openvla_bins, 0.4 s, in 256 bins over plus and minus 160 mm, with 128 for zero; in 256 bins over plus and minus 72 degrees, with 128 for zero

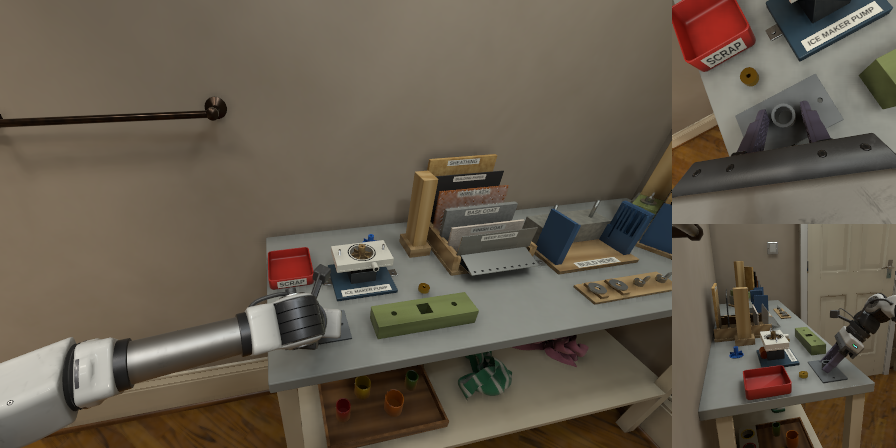R -41 205 644, 6 31 95, 100 4 -8, 45. Camera 1341, 0 -84 -54

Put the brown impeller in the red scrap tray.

139 91 121 130 128 128 83
